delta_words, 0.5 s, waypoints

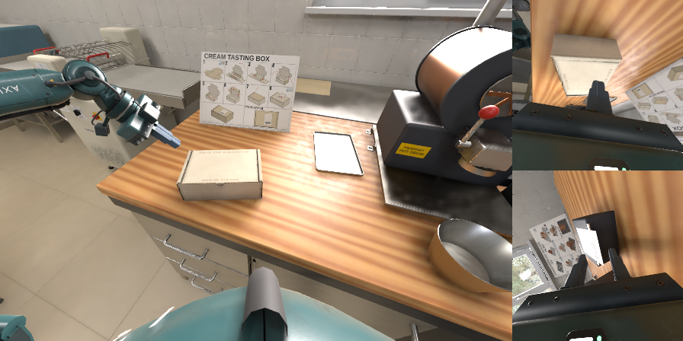R 882 345 163, 50 51 70, -29 86 -42, 40. L -221 290 429, 53 82 21, -3 -24 97, 0. Base. Head 2 42. Camera 440, 0 68 74, 100 0 0

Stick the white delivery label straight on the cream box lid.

R right 16 down 1 away 20 cw 1 L right 0 B500500500
